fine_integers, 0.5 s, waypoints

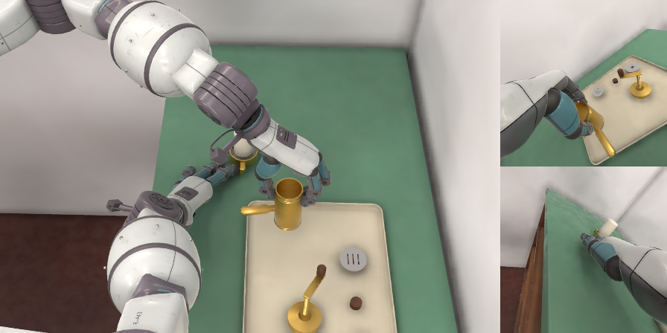R 712 -15 761, 15 11 -98, 81 56 19, 36, tips 73 128 92, 37 178 119, 6 191 124. L 853 -161 951, 1 0 -100, -87 50 -1, 43, tips 21 -23 153, 30 -87 155, 5 -87 154. Base. Camera 488 -814 1937, 25 58 -77, 92 -39 1
71222,-1524,76136,14105,27015,2630,3609,7285,12772,9200,3720,17771,11906,620,19073,12410,85310,-16112,95088,-15746,27097,-152,4347,2135,-2307,15324,2969,-8672,15472,511,-8716,15431,0,0,0

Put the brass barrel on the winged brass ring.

71092,-1660,75840,14312,27092,2374,3208,7267,12784,9193,3729,17766,11913,388,18262,13223,85589,-9580,97136,-20684,23581,14,2850,2396,-5290,14619,2913,-6708,14959,576,-7691,15130,8,11,0
